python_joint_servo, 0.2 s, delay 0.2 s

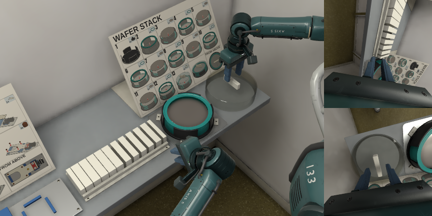R joints 93 56 -99 81 -87 84 -141, 520 -366 974, 1 1 -100, 24 97 1, 44. L joints 58 30 -73 126 21 -89 -22, 464 37 996, 73 -19 -66, 64 -17 75, 18. Torso joints 430. Base. Camera 83 564 1920, 42 -52 -74, -79 -61 -2
right.servo_j([1.623, 0.979, -1.722, 1.418, -1.523, 1.458, -2.461])
right.gripper.move(0.044)
left.servo_j([1.010, 0.522, -1.273, 2.200, 0.365, -1.550, -0.389])
left.gripper.move(0.018)
torso.move(0.430)
base.move(0.000, 0.000, 0.000)

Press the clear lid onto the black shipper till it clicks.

left.servo_j([1.007, 0.541, -1.268, 2.204, 0.369, -1.539, -0.394])
